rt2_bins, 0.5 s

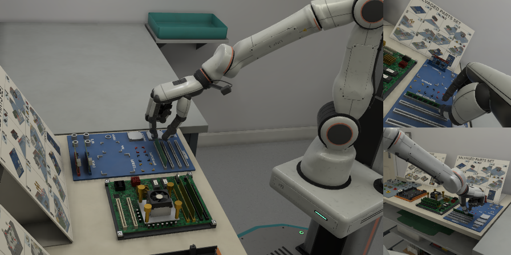R 485 -305 61, 24 0 -97, 87 -45 21, 1, tips 21 49 177, 23 82 178, 9 62 103, -14 58 91, -30 57 82. Base. Camera 1209 690 791, -56 -66 -49, -80 60 11

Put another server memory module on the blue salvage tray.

0 132 149 139 132 129 119 254 128 129 128 128 128 128 128 128 130 128 127 129 128 128 129 128 128 128
